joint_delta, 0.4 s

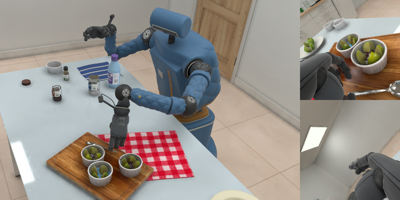R joints 55 41 -2 140 53 -51 112, 569 -168 272, 26 95 15, 96 -27 7, 96, tips 17 -13 122, 29 106 123, 6 107 125, -18 107 121. L joints 109 46 -67 70 46 -98 84, 763 452 57, 11 -9 -99, -40 -92 4, 16, tips 17 -24 108, 26 -69 109, 6 -44 75, -13 -40 66. Torso joints 78. Camera 1199 1340 947, -47 -69 -55, -86 50 9

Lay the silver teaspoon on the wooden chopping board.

R502499500501500498502500 L555519506588455442530523t500516508i501485509m500500499r500500500 T499
